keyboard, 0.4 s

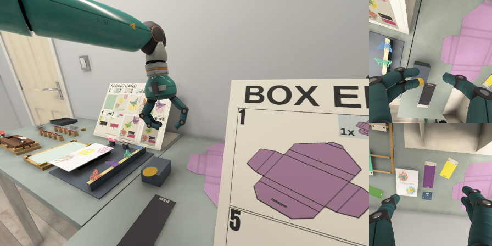R 384 38 197, -1 100 0, -98 -1 21, 125, tips 0 -72 145, 12 70 147, -12 70 147. L -52 126 351, 13 99 -3, 98 -14 -15, 41, tips 0 31 135, 12 -27 130, -12 -27 130. Base. Camera 261, 0 30 95, 100 0 0

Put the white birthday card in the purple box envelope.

R> d54 f61 s11 e5 L> d33 f44 w9 e2 l1 x6 thumb 0 -10 -5 index 0 7 -2 middle 0 7 -2
